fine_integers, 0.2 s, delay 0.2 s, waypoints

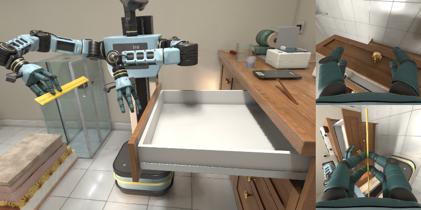R 560 -182 331, 3 77 -64, -3 -64 -77, 0, tips 19 -7 130, 19 6 131, -19 6 131, -19 -7 131. L 477 88 229, 40 35 -85, -91 0 -42, 108, tips 19 62 131, 19 -63 131, -19 -62 131, -19 63 131. Camera 1192 322 553, -91 -16 -39, -15 99 -5
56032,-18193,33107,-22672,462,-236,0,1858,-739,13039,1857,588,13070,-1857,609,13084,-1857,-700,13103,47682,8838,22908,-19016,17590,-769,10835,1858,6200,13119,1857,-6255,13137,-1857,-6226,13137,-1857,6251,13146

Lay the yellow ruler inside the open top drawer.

55733,-16807,33134,-22684,1728,-709,0,1858,592,12435,1857,-1657,11704,-1857,-1784,11588,-1857,1667,11696,47227,9249,28034,-19254,16958,-1757,7185,1858,4258,13133,1857,-4348,13141,-1857,-4342,13135,-1857,4381,13148
